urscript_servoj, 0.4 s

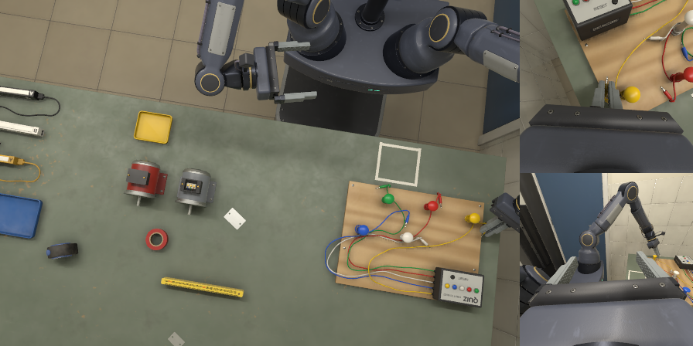R joints 26 9 5 113 47 107 47, 290 -158 1152, -30 95 -7, 95 30 5, 110. L joints 13 38 -35 90 57 44 72, 534 433 874, 50 -25 -83, -45 -89 0, 6. Torso joints 496. Base. Camera 674 -182 2056, -14 -4 -99, -21 98 -1
servoj([0.4595, 0.1526, 0.0889, 1.9685, 0.8166, 1.8737, 0.8193]) # right
rq_move(0) # right
servoj([0.2275, 0.6614, -0.6045, 1.5659, 0.9925, 0.7671, 1.2645]) # left
rq_move(240) # left
set_torso([0.496])
set_base([0.000, 0.000, 0.0000])

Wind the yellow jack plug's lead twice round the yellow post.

servoj([0.4584, 0.1524, 0.0896, 1.9658, 0.8182, 1.8747, 0.8229]) # right
servoj([0.2344, 0.6015, -0.6441, 1.6867, 1.0069, 0.7527, 1.1707]) # left
rq_move(255) # left
set_torso([0.495])
